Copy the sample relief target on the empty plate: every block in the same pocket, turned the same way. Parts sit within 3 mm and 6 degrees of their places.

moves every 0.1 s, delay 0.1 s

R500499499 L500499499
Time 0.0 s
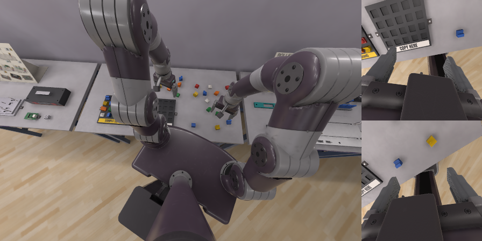C569 R557658317500600499588500452094e556541281 L480644346500600499588500453094e475532304

B501502504
B504506513
B508512527
B511519540
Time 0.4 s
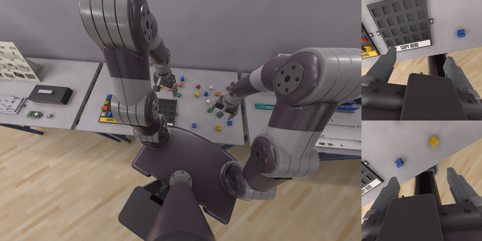C569 R557658318500600499588500452094e556541281 L479644347499600500588500453094e475532305

R498500502 B514524552
L497501502 B517529562
B519533571
B520535575
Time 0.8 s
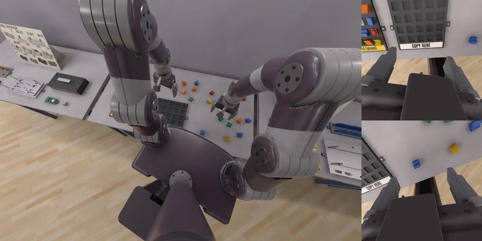C569 R557658317500600499588500452094e557541279 L479644346499600499588500453094e477532303

B521536578
B521536577
B520535575
B518533569
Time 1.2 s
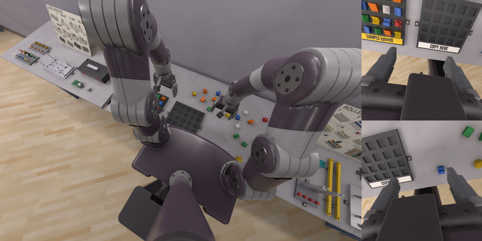C569 R557658317500600499588500452094e558541278 L480644346500600499588500453094e477532302

B516529562
B514524551
B511518539
B508512527
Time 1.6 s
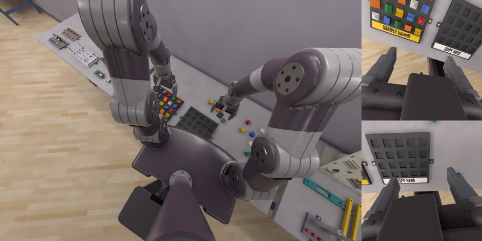C569 R557658317500600499588499452094e558541278 L480644345500600499588500453094e477532302

B504506513
hold
hold
hold
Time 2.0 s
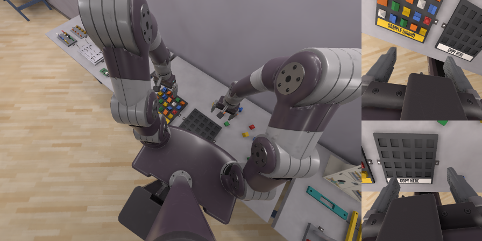C569 R557658317500600499588500452094e556541281 L480644346500600499588500453094e475532303

hold
hold
R508502497 L507503498500502500500
R519506493 L516508495500504500500
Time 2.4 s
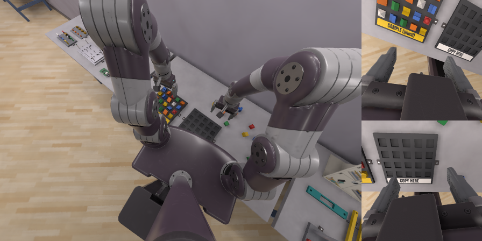C569 R557658317500600499588500452094e556541281 L480644346500600499588500453094e475532304

R533512488 L528514492500505500500
R544516485500499500460 L536520491500506500460
R550518484500499499460 L541523490500507500460
R550518484500499499468 L541523491501507499460
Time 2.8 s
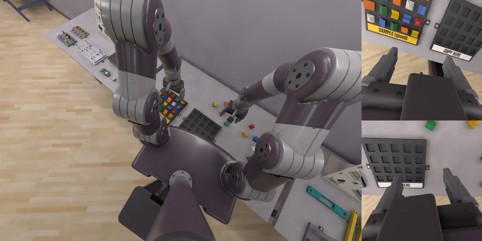C569 R571664313499600499588500453065e564543283 L492651344499600499584501446074e480534308

R550519484 L541524490501507498489
R549518483500499499500 L540523489500506498500
R549518483 L540523489500506499500
R549518484501499498500 L540523490500507499500
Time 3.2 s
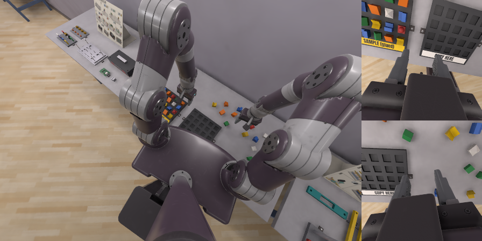C569 R592672306499600499589501454048e578548284 L508661340499600499579501438048e492540314

R550518484 L541524490500507499500
R550518483 L541524490500507498500
R549518483500499499500 L540523490500507498500
R549518484 L539523490500507499500
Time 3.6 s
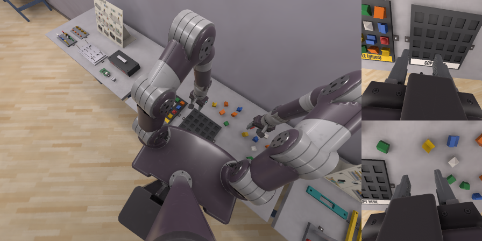C569 R612680299499600500589501455048e594556282 L525672336499600500572500431048e506549317

R549517484 L540523490500507499500
R549517484499499498500 L540524491500507498500
R549517484 L539524490500507498500
R549518484 L539523490500507499500
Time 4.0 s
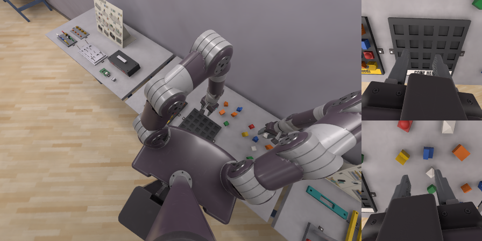C569 R632688293499600500590501456048e607565277 L542682333499600500565500424048e519559317

R549518484500499499500 L540523491500506499500
R548517484 L540523491500506499500
R548517484 L539523491500507499500
R549517484500499498500 L539523491500507498500
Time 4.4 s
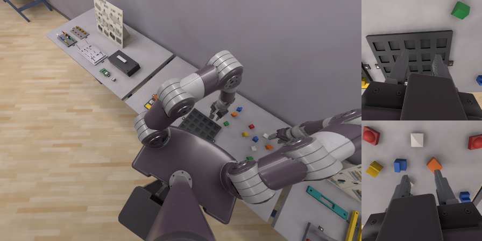C569 R652696286498600500590501457048e619577271 L558692329498600500558501418048e530571314

R549517485 L539524491500507498500
R548517485 L539523491500507498500
R548517484 L539523491500507499500
R546516485500499499500 L538521491500506499500
